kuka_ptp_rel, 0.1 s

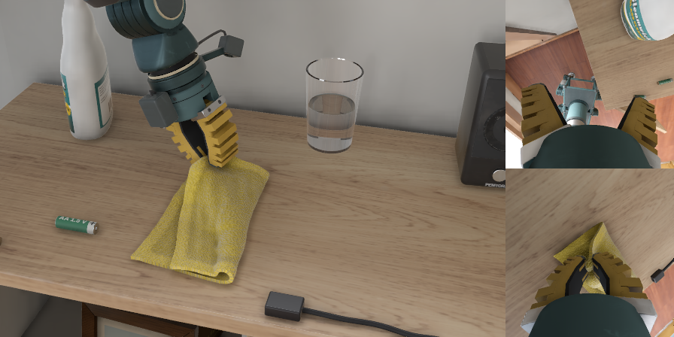R joints 0 60 -24 71 -28 36 5, 691 -370 848, 17 -33 -93, 4 -94 34, 7. L joints -27 43 -2 93 -20 55 38, 546 -26 1000, 0 0 -100, 0 -100 0, 87. Torso joints 98. Camera 198 -884 1292, 62 56 -55, 67 -74 1

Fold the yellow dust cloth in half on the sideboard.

R: PTP_REL {A1 2.51, A2 0.05, A3 3.16, A4 -1.66, A5 1.82, A6 1.58, A7 -2.69}
R: GRIP(7.3)
L: PTP_REL {A1 -0.04, A2 0.11, A3 0.00, A4 -0.13, A5 0.00, A6 0.07, A7 0.03}
